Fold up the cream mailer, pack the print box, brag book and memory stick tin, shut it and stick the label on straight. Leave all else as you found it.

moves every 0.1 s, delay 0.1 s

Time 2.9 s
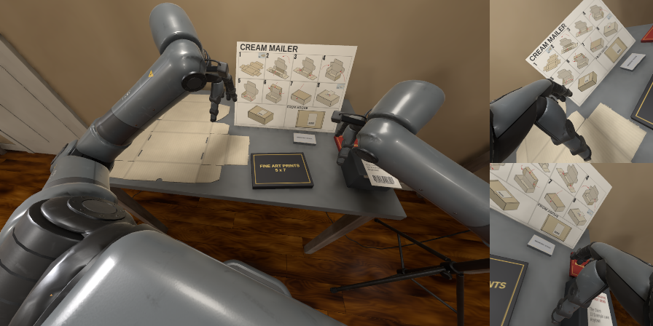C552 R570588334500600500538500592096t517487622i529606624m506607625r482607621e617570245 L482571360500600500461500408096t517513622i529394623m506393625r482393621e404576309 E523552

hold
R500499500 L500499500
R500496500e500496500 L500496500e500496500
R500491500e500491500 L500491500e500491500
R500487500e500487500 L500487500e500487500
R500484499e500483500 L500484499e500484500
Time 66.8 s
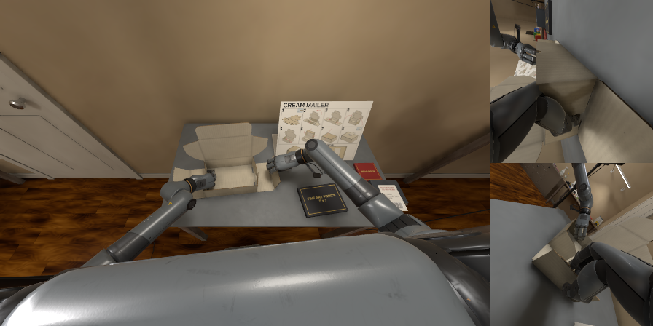C558 R534671346476595521404479484017t517531623i525565624m506565624r486565621e595606263 L455679341491568572401498489000t517462623i524448625m506449624r487451619e402610231 E494558

Rt500502500i500496500m500495500
Rt500504500i500496500m500495500r500495500
Rt500504500i500495500m500494500r500495500
Rt500504500i500496500m500495500r500495500
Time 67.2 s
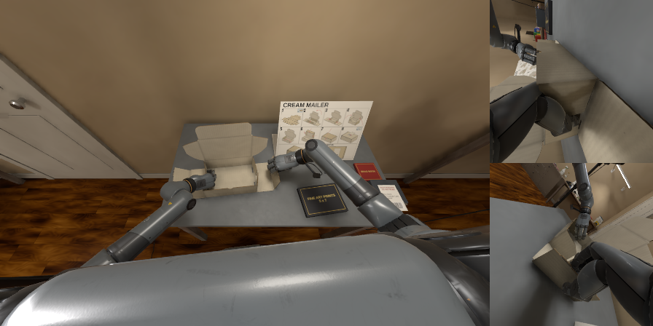C558 R534671346476595521404479484011t517532623i525561625m506559625r486559621e595606263 L455679341491568572401498489000t517462623i524448625m506449624r487451619e402610231 E494558

Rt500504500i500495500m500494500r500495500
Rt500504500i500495500m500494500r500495500
Rt500504500i500495500
Rt500501500m500499499r500497500
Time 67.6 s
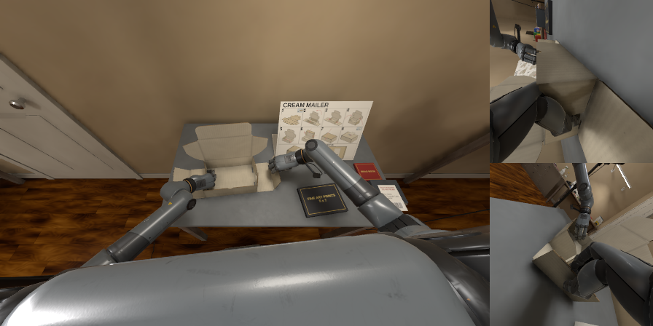C558 R534671346476595521404479484001t517536624i524555625m506553625r487553621e595606263 L455679341491568572401498489000t517462623i524448625m506449624r487451619e402610231 E494558

Rt501512495i500494497m500496497r500496500
Rt503523490i499489494m500493496
Rt504528487i499486493m500492496r500495498
Rm500492496r500494497
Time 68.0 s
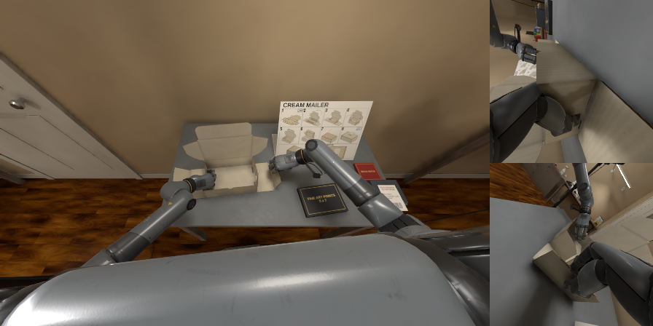C558 R534671346476595521404479484000t517538623i524553624m506552624r487551622e595606263 L455679341491568572401498489000t517462623i524448625m506449624r487451619e402610231 E494558

Li498519491r500502499
Rm500492496
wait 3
R500500501
hold
hold
R498495501500501498500
R496489500500502495500
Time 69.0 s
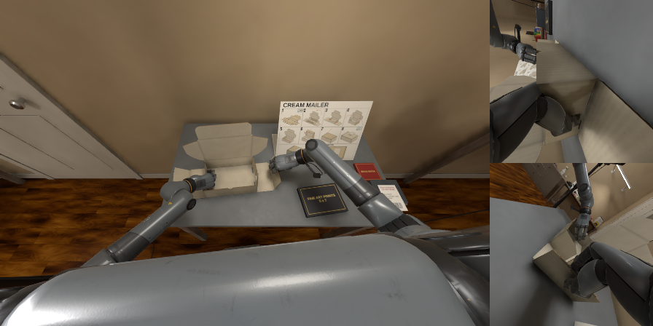C558 R534671346476595521404479484000t517539623i524553624m506552624r487551621e595605263 L455679341491568572401498489000t517462623i524448625m506449624r487451619e402610231 E494558

R492485500501502493500
R489483499501503491500
R485481499501503489500
R482480499501503488500
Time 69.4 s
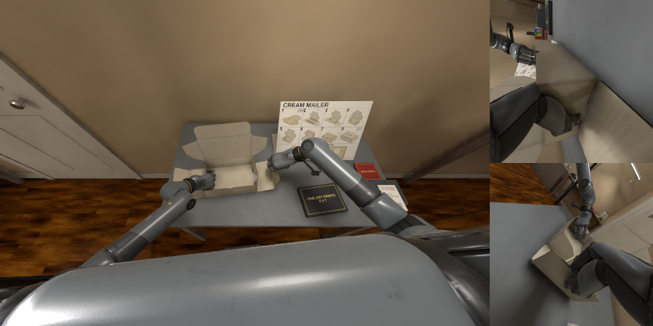C558 R531664345488597523401491487000t517538623i524552624m506552624r487551622e597604263 L455679341491568573401498490000t517462623i524448625m506450624r487451619e401609231 E494558

R478480499501504488500i499488495r501492496
R475481499501504487500
R472484499501504487500 Lm500503499r500500501
R469487498501504487500
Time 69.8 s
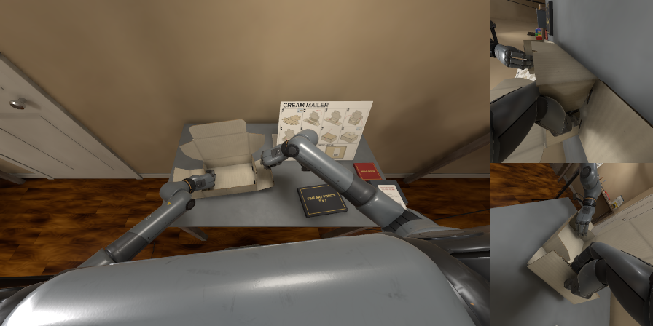C558 R523656344509597525401511491000t516538623i524551624m506552625r487554622e595604269 L454679341492567573401499490000t517463623i524448625m506450624r487452619e401609231 E494558

R468491498501504488500i499491495 Li499517492m500506497
R470494499501503489500
R474496499502503490500 Lm500506496r500502499
R476498499502503491500
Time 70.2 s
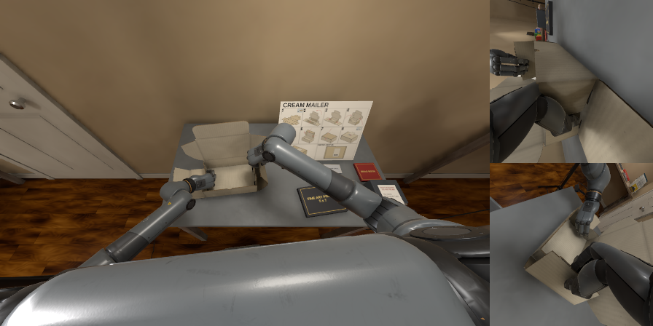C558 R511652343527593526404529495000t516538623i524551623m506553625r487555623e586606277 L455679341491568573401498490000t517463623i524448625m506450624r487452620e401610231 E494558

R480501499501503493500i499491496r501488494
R485502500500502495500t504521492i499494498m500493497r501491496
R494501501t501507498i500498499m500498499r500497499
R504500502500501501500t500499500i500501500m500501500r500501500
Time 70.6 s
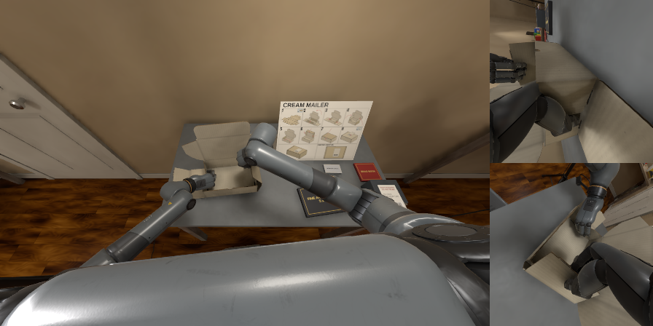C558 R505652342537589526408539498000t516537623i524551623m506553625r487555623e580606281 L455679341491568573401498490000t517463623i524448625m506450624r487452620e402610231 E494558

R513500503500500504500
R519500503499499506500t500501500r500499500
R521499502499499506500t500501500r500500499
R520498501500499506500t500499500i500503500m500503500r500502500
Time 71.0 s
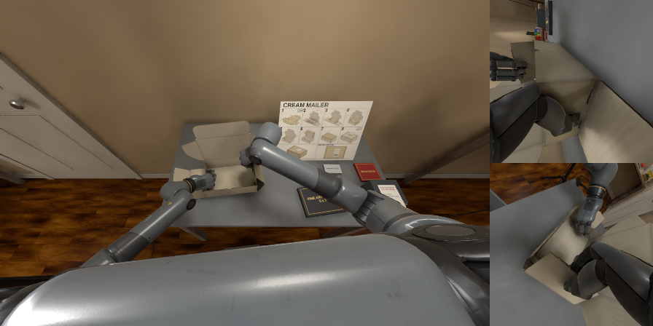C558 R511651343531592526406533497002t515535624i524552623m506554625r487556623e586605277 L455679341491568573401498490000t517463623i524448625m506450624r487452620e401610231 E494558

R515492499500499505500t501492499i501511500m500511499r499508499
R510485497499499504500t501497499i500505500m500504499r500505499
R509482496499499505500t501494500i501508501m500507500r499507499
R512486497498500507500i500505501
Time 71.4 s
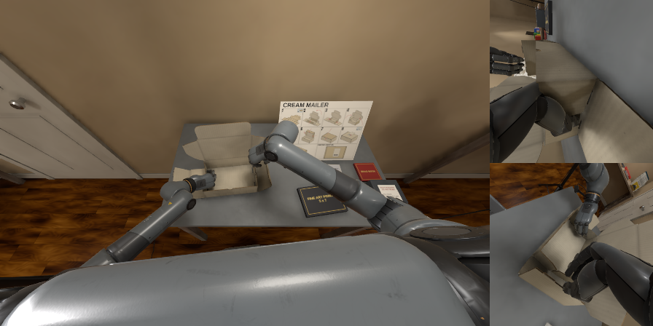C558 R517647342523594526403525495013t516530623i525559623m506561624r486562622e593603273 L455679341491568572401497490000t517463623i524449625m506450624r487452620e402610231 E494558

R525497502497503515500t500492501i501510501m500509500r499508499e518498474
R539509506496506524500t500498501i500504501m500503500r500502500e520499461
R547515508495507528500t500496500i501506500m500506500r500505500e518498460
R547518508496508528500m500503500e509500467
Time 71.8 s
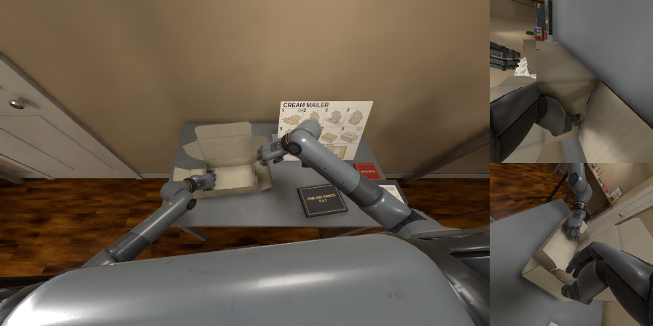C558 R529647342498598521400498500026t516525624i525567625m506567625r486568621e601602259 L455679341491568572401498489000t517463623i524448625m506450624r487452620e402610231 E494558

R534525506497509529500e496509472
R522532503498510530500e484518479
R517536502498511530500e475521488
R515535501498510528500e473519498
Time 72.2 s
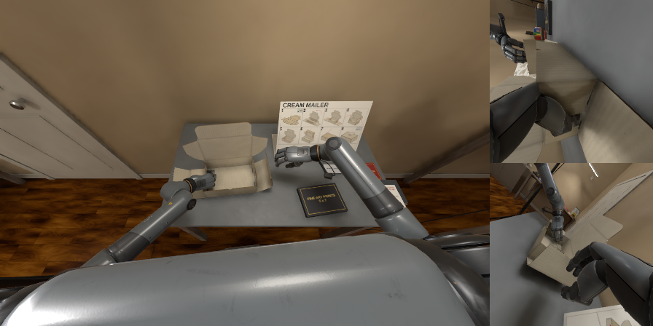C558 R542658344459589520412456515031t516523623i526571624m506570625r485571621e595608250 L455679341491568572401497490000t517463623i524448625m506450624r487452620e402610231 E494558

R509522501499506518500
hold
hold
R498501500
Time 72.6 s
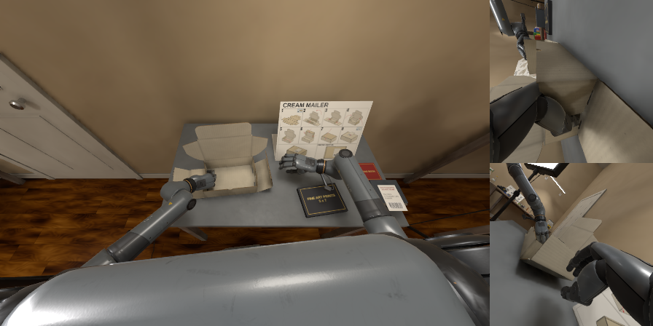C558 R545665345442578523425438521031t516523623i526571624m506570625r485571621e591611250 L455680341491568572401497489000t517463623i524448625m506450624r487452620e402610231 E494558

R498503500500500500500t500501500i500499500m500499500r500499500
R493510500500501504500 Lt503473488
R487517500500503508500t500502500m500498500r500498500
R483520499501504509500t501503500m500499500
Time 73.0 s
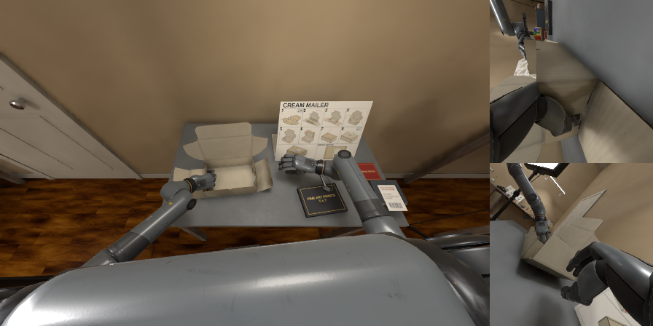C558 R543668345439576524428435522029t516524623i526570624m506570625r485571621e587613251 L455680341491568572401497489000t517463623i524448625m506450624r487452620e402610231 E494558

R483519500502503509500t501506499i500498500m500499499
R485513500501502507500t500503499i500499500
R487505500501502504500t500498500i500501500m500502500r500502500
R488499500502501502500t500491501i501506501m500506501r500505500
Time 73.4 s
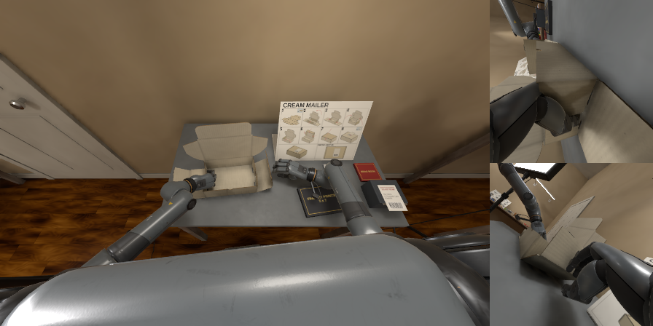C558 R536674344432567528437426524024t517528623i525569624m506568624r485569621e580616253 L455680341491568572401497489000t517463623i524448625m506450624r487452620e402610231 E494558

R488497499502500502500t500494501i500504501m500504501r500503500
R487496500502499502500t500491500i501510500m500507500r499507500
R487496500502499501500t500498500i500504500m500501500r500501500
R487495501503499501500t500493500i501510500m500506500r499506500
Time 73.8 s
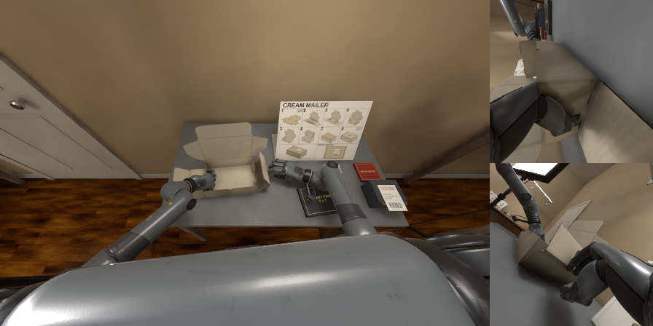C558 R531672344429564530439423521039t517519624i526575625m506575625r485575621e578617252 L455680341490568572401497489000t517463623i524448625m506450624r487452620e402610231 E494558

R488495501503499502500t500498500i500505500m500502500r500501500
R487495501504498503500t500493500i501510500m500507500r499507500
R486495502505497503500t500498500i500505500m500502500r500502500
R485494502506497503500t500493500i501510499m500506500r499507500
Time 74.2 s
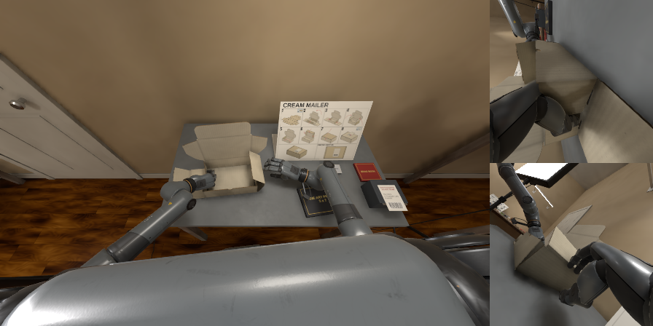C558 R526670344427560532442420515050t517514624i527582625m506580625r484580621e576618253 L455679341491568573401498490000t517463623i524448625m506450624r487452620e402610231 E494558

R485493502507497503500t500498500i501506499m500502500r500502500
R484493502508495504500t500493500i501511499m500507500r499507500
R484494502509494503500t500498500i500504500m500502500r500502500
R485494503509493502500t500493500i501507500m500507500r499507500
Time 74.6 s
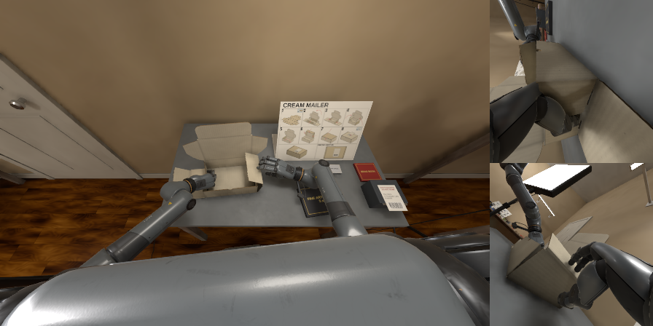C558 R519666344421552533446416502062t517509624i528591624m506585625r484585622e572618256 L455680341491568572401498490000t517463623i524448625m506450624r487452620e402610231 E494558

R484494503509492502500t500497500i500502500m500502500r500502499
R484494504509491500500t500492500i501507500m500507500r499507499
R484496504509491497500t500497500i500501501m500503500r500502500
R483498504508492494500t500493500i500501501m500507500r499506500
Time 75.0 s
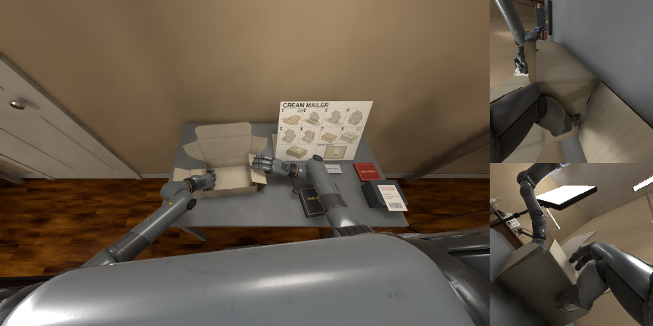C558 R512663345417547531447417484075t517502624i528597624m506590625r483591621e570617263 L455680341491568572401498490000t517463623i524448625m506450624r487452620e402610231 E494558

R483500504506493491500t500498500i500496501m500502500r500502500
R485502504505496486500e507498501
R488505503504499481500t500501500i500498500m500497500r500497500
R490507502503501479500i500496500m500497500
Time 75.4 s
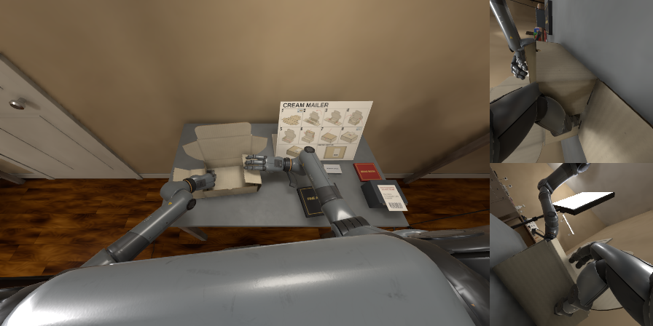C558 R506664346424558529436429472081t517497623i528595625m506594625r483594621e572617264 L455680341491568572401497490000t517463623i524448625m506450624r487452620e402610231 E494558

R491507503503503479500m500495500r500495500
R494508503503505480500t500502501i500501500m500499500r500496500
R495508502502505481500t500510501i500499500m500499500
R497508501502505482500i500498500
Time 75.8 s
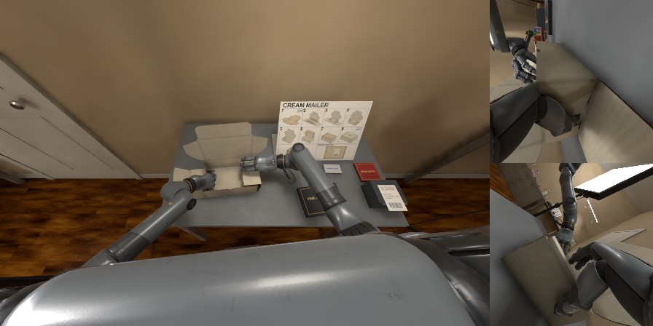C558 R504668348446577535416453473078t517496623i528593625m506590625r484588621e576616260 L455680341490568572401497489000t517463623i524448625m506450624r487452620e402610231 E494558

R497508501503505483500i500496501m500498500r500499500
R498508502503505484500t501508501i500496501m500496500r500498500
R498508502502506486500t501508500i500496500m500494499 Lm500505498
R500508501502505489500t501508500i500495499m500493499r500498500
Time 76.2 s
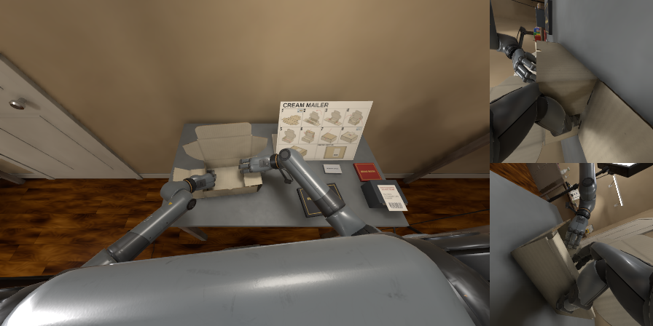C558 R504671348470586541405477478069t516504624i527589626m506590625r484587621e577616258 L455680341491568572401497489000t517463623i524448625m506450624r487452620e402610231 E494558

R501508501501504491500t501508500i500495500
R502508501500503493500t502511500i499492500m500492500r500496500
R503510500500503493500t502512500i499492500m500492500r500496500
R504510500500503494500t502513500i499491500m500492500
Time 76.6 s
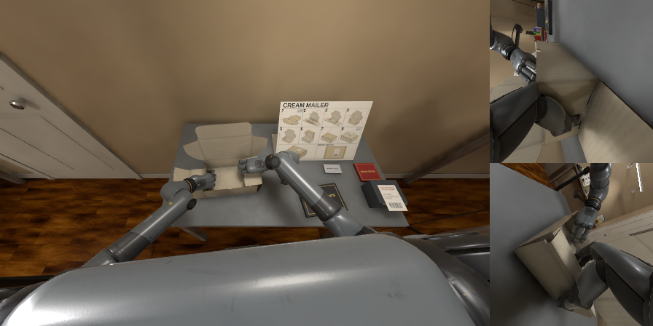C558 R504673349482588545402488483062t516507624i527587625m506586624r484589620e576617258 L455680341490568572401497489000t517463623i524448625m506450624r487452620e402610231 E494558

R505510500499503495500t502513500i499491500m500495500
R506510501499503496500t503514499
R507511501500502496500
R508511501t504514499i499489500m500497499
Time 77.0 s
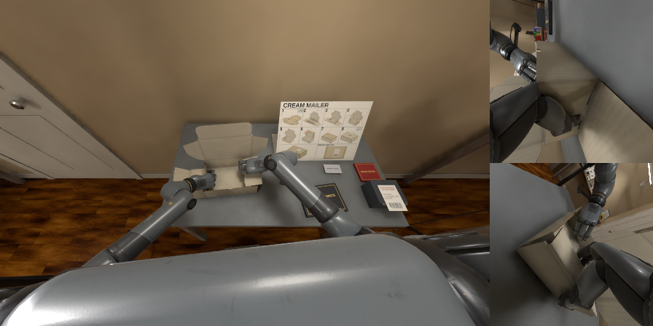C558 R505673349488588545401494486057t515511623i527586624m506582625r483592620e576617257 L455680341491568572401498489000t517463623i524448625m506450624r487451620e403610231 E494558

R509511501t504514499i499488500
R510510501499501501500t504515499r501491501
R512510501499500502500t502518499r500495501
R513510501499499503500t503519498i499488500m500497500
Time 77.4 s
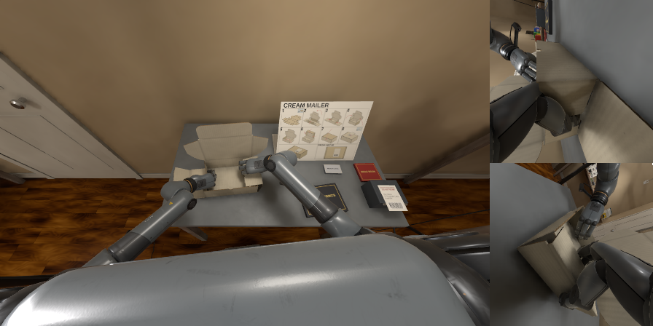C558 R506674349488588545401494486055t515512623i527586624m506582624r483593621e577617257 L455680341490569572401498489000t517463623i524448625m506450624r487451620e403610231 E494558

R514510502499499503500 L499508498
R513509502t503520498i499485501m500495500r500496500
R511509502501499501500
R510511502505501499500t503522497i499483500m500494499
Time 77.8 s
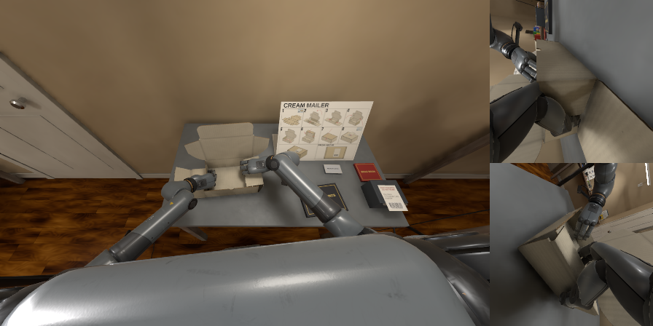C558 R507674349486588545401491486056t515514623i527589624m506583624r483594621e578617257 L455680341490569572401497489000t516463623i524449625m506449624r487451620e404611231 E494558

R509512502510502497500
R508514502512502496500t503523497i499481500m500493499
R508515502512502495500
R508517502509502496500
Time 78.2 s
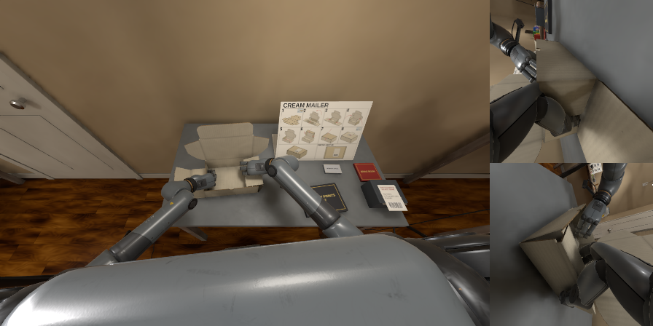C558 R507674350490582557401496488054t516515623i527587623m506584624r483596620e576618252 L455680342489569572401497488000t516463623i524449625m506449624r487451620e403611231 E494558

R508519502
R508520502 L498508499
R508521502
hold
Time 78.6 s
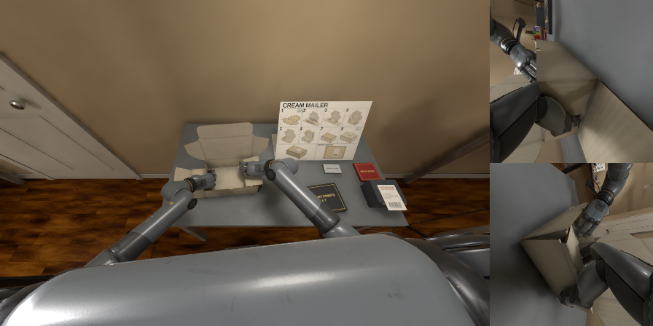C558 R507674350490580559401496488054t516515623i527587623m506584624r483596620e576618252 L455680342490569572401497489000t516463623i524449625m506449624r487451620e403611232 E494558

L497508499
hold
Li499516493m500506497r500504498
R507520502
R505516501
R504511501t502517498i499487501m500494500r500495501 L498508499
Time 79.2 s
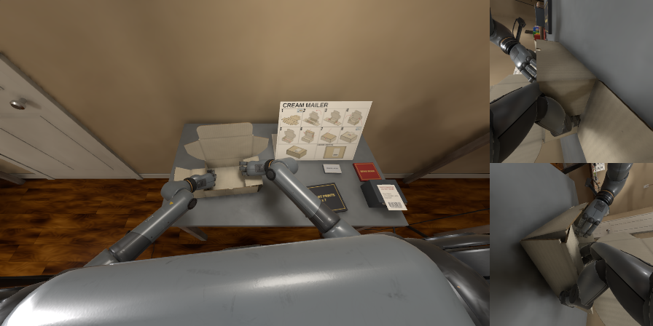C558 R507674350490580559401497488054t516515623i527587623m506584624r483596620e576618252 L455680342490569572401497489000t516463623i524449625m506450624r487451620e403611232 E494558

R501506501t501506500i500496501m500498500r500498500
R499502501t500499500i500501500m500501500r500501500
R496500501502501499500t499499500i500501500r500502500
R494499500498500500500r500501500
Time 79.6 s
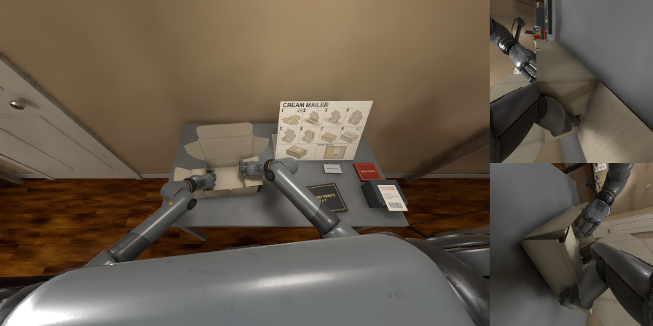C558 R506673349491580559401497488060t516512623i528590623m506586624r483597620e575618250 L454679341490569572401497489000t516463623i524449625m506450624r487451620e402610231 E494558

R493498500496499501500t500501500m500501500r500501500
R494498500495499502500t500499500i500502500m500503500r500504500
R494498500495499503500t501491501i501507501m500510500r499509500
R494497500494498503500t501496501i500503501m500504500r500503500
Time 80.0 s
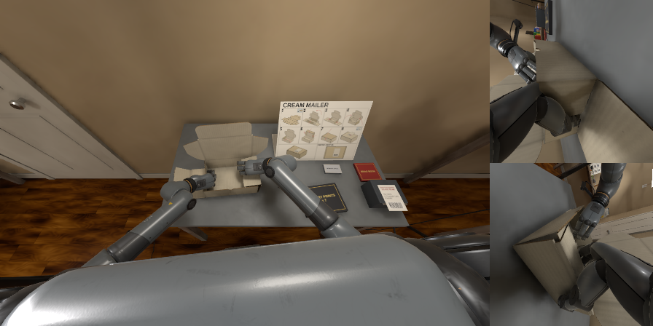C558 R503672348487584553401493487069t516505623i528593623m506589624r482602621e575618253 L455679341490569572401497489000t516463623i524449625m506450624r487451620e402610231 E494558

R495496500494497503500t502492500i501506501m500507500r500505500
R496496500496498503500t501494500
R496496500496498503500t501489499i501508500m500508500e498500503
R496496500496498502500t501493500i500504500m500503500e498500504
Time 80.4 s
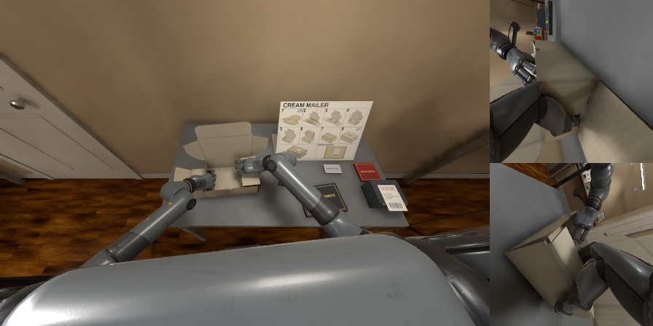C558 R502670347481587546402488484087t517495623i529601624m506597624r482607621e575617256 L455679341491569572401497490000t516463623i524449625m506450624r487451620e402610231 E494558

R496496500496498502500t501493499i501505499m500504500
R497496500496498503500t500496499i500502499
R499495500495498507500t500498499
R502494500495497511500t499501500i500499500
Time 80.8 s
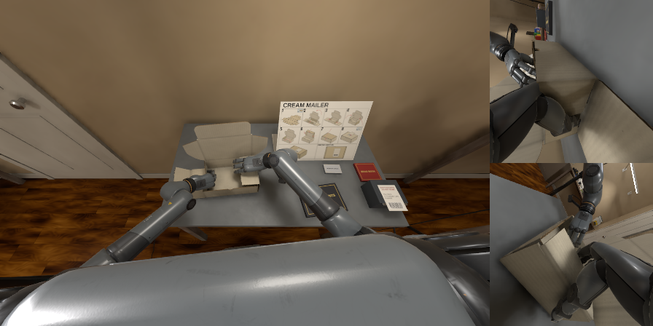C558 R501667347474588540404480482096t518487622i529606623m506600625r482607621e576617258 L455679341491568572401498490000t516463623i524449625m506450624r487451620e402610231 E494558

R504493500496496514500i500498501
R504492500496495516500t499504501i500497501r500497500
R505492501496495517500t499505502m500499500r500496500
R505494501497496517500t500506502i499495501m500498500
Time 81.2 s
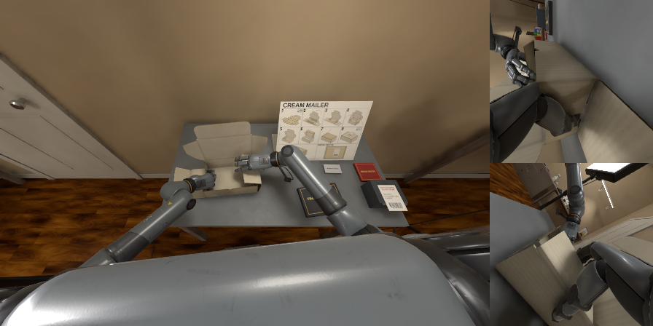C558 R502664346452582532412458477096t517489622i529603624m506601624r482604621e578616260 L455679341491568572401498490000t516463623i524449625m506450624r487451620e401610231 E494558

R505496501497496517500t500510502r501493500
R506497501498496518500t500518503i499492502m500497500r501492500
R507498501499496518500t500527503i499488503m500494501
R506498500499497517500t500524502
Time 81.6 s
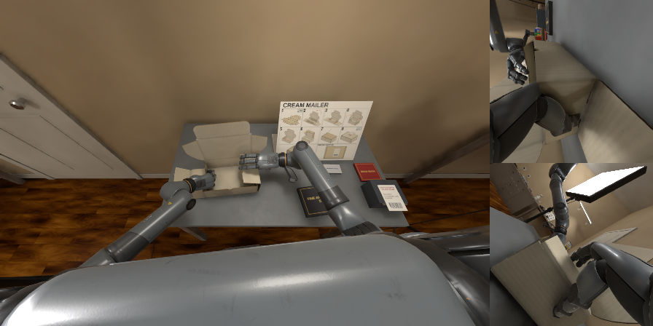C558 R505661346431567527428436474079t516500625i528595626m506597625r483596621e575616262 L454679341491568573401498490000t517463623i524449625m506450624r487452620e401609231 E494558

R502499500499498511500t501514500i500495500m500497500r500498500
R498500500t501503500i500502499m500501500r500498500 Li499517492m500506496r500501500
R496501500499499501500t502487498i501508497m500503499r500502500
Rt502486498
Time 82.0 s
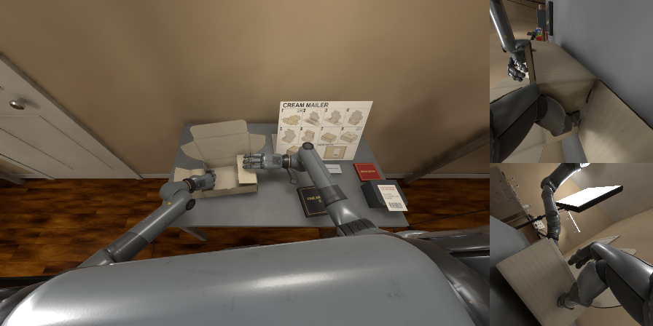C558 R506660346424559526435429473073t516504625i528593626m506595625r483595621e573616264 L455679341492568573401498490000t517463623i524449625m506450624r487452620e401609231 E494558

Rt502488498
Rt501494499m500501500
hold
Rt500501500 Lt504473488r500503499
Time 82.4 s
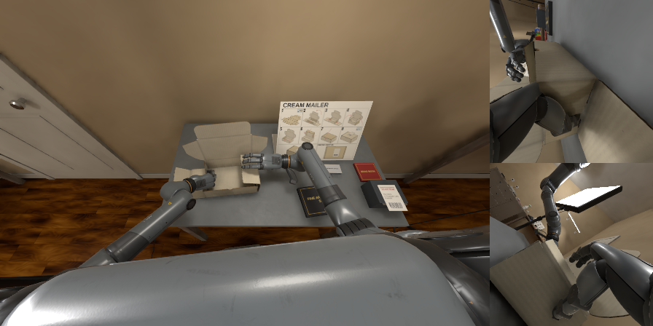C558 R505660346424559525435429473090t517490622i528597624m506597624r483597621e573616264 L454679341491568572401498490000t517463623i524449625m506450624r487452620e401610231 E494558

R499502501t500503500
Rt500505501
Rt500506501
Rt500506501
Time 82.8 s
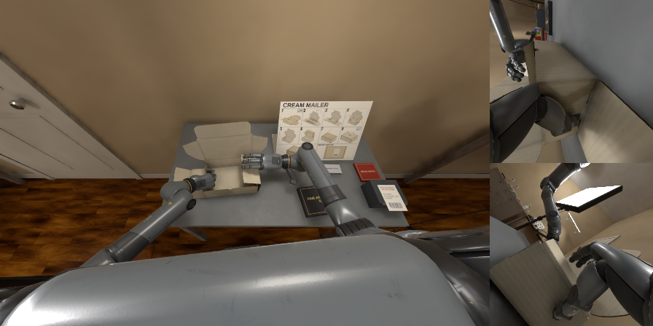C558 R506661346424560525435429473088t517492622i528597624m506597624r483597621e573616264 L455679341491568572401498490000t517463623i524449625m506450624r487452620e401610231 E494558

Rt500506501
Rt500506501
hold
Rt501505501
